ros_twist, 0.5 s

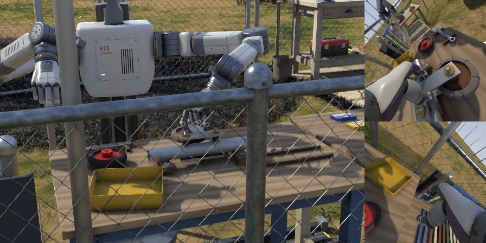R 604 -208 222, 0 0 -100, 100 -1 0, 48, tips 15 15 124, 24 78 125, 6 79 125, -10 40 66, -21 39 60. L 545 220 102, 0 0 -100, -12 99 0, 34, tips 15 -22 124, 23 -71 125, 6 -71 125, -9 -40 58, -21 -39 53. Base. Camera 2090 -86 651, -94 16 -31, 17 98 -2

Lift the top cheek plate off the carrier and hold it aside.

right_twist: {linear: {x: 0.000, y: 0.000, z: 0.000}, angular: {x: 0.00, y: 0.00, z: 0.00}}
right_gripper: {position: 0.049}
right_thumb: {thumb_x: 0.000, thumb_y: 0.000, thumb_z: 0.000}
right_index: {index_x: 0.000, index_y: 0.000, index_z: 0.000}
right_middle: {middle_x: 0.000, middle_y: 0.000, middle_z: 0.000}
right_ring: {ring_x: 0.000, ring_y: 0.000, ring_z: 0.000}
right_little: {little_x: 0.000, little_y: 0.000, little_z: 0.000}
left_twist: {linear: {x: -0.002, y: 0.000, z: 0.039}, angular: {x: 0.00, y: 0.00, z: 0.00}}
left_gripper: {position: 0.019}
left_thumb: {thumb_x: 0.000, thumb_y: 0.000, thumb_z: 0.000}
left_index: {index_x: 0.000, index_y: 0.000, index_z: 0.000}
left_middle: {middle_x: 0.000, middle_y: 0.000, middle_z: 0.000}
left_ring: {ring_x: 0.000, ring_y: 0.000, ring_z: 0.000}
left_little: {little_x: 0.000, little_y: 0.000, little_z: 0.000}
cmd_vel: {linear: {x: 0.000, y: 0.000}, angular: {z: 0.000}}
